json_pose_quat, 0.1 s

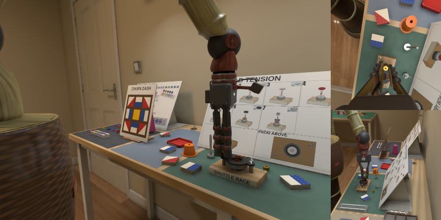R 592 -93 67, -1 0 -100, 77 64 -1, 13. Base. Camera 271 -515 251, 34 93 -13, 93 -35 -5
{"arm": {"position": [0.592, -0.093, 0.067], "rotation": [0.005, -0.424, -0.906, 0.003], "gripper": 0.013}, "base": [0.000, 0.000, 0.000]}

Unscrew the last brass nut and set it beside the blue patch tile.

{"arm": {"position": [0.592, -0.093, 0.068], "rotation": [0.004, -0.227, -0.974, 0.002], "gripper": 0.023}}
